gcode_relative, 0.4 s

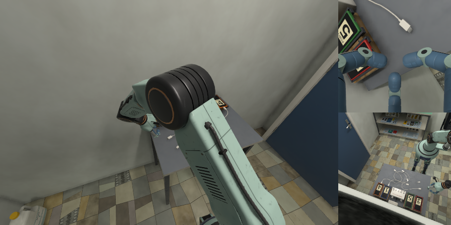R 521 89 125, 19 -52 -83, -28 79 -55, 24, tips 0 -20 132, 17 10 133, -17 10 132. Base. Camera 50 184 713, 68 -23 -70, -32 -95 0

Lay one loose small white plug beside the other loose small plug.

G91 G1 X-11.3 Y-35.4 Z0.0 A1.3 B0.7 C-31.9 S23.5
